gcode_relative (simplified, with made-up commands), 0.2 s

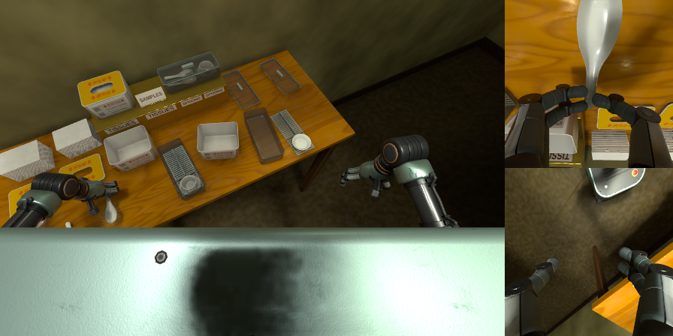R 364 -359 147, 0 0 -100, 33 94 0, 87, tips 0 -53 146, 12 52 147, -12 51 147. L 356 526 78, 23 9 -97, -40 92 -1, 5, tips 0 13 130, 12 -10 130, -12 -9 131. Base. Head 0 65. Camera 112 1 834, 42 0 -91, 0 -100 0

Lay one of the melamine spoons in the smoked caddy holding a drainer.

T1 G91 G1 X0.2 Y-0.3 Z-0.2 A0.0 B0.0 C0.0 S87.6
T2 G91 G1 X33.0 Y-35.4 Z12.5 A0.8 B-3.8 C1.8 S0.0
